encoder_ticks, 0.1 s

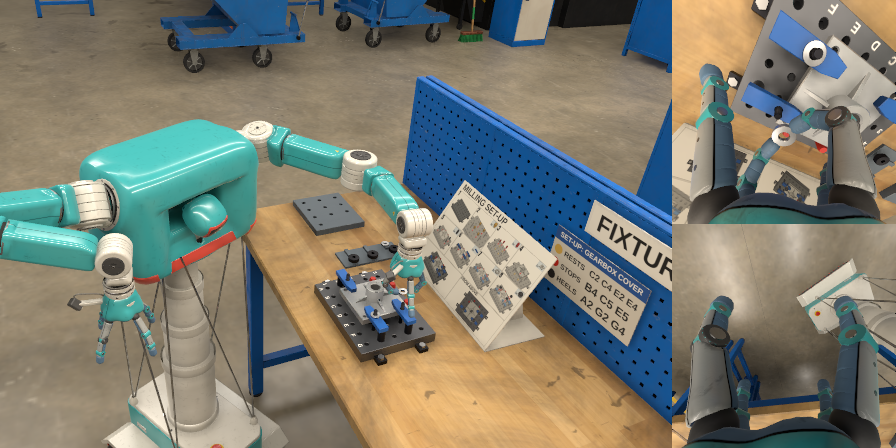R joints 124 101 -124 139 -79 73 133, 289 -360 166, -1 0 -100, -17 98 0, 126, tips 0 -73 123, 72 0 123, 0 72 123, -72 0 123. L joints 84 36 -69 51 -92 91 -100, 609 229 121, -1 0 -100, -65 -76 1, 19, tips 0 17 111, 82 0 119, 0 -16 111, -84 0 118. Torso joints 447. Base. Camera 1200 -866 1079, -51 68 -53, 77 63 6
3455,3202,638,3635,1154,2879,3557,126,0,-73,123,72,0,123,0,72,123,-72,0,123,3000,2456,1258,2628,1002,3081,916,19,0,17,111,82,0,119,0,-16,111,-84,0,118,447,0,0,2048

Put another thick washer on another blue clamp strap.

3455,3202,638,3634,1155,2879,3556,126,0,-73,123,72,0,123,0,72,123,-72,0,123,2996,2436,1252,2600,995,3065,904,5,0,14,109,86,0,117,0,-11,108,-88,0,116,447,0,0,2048
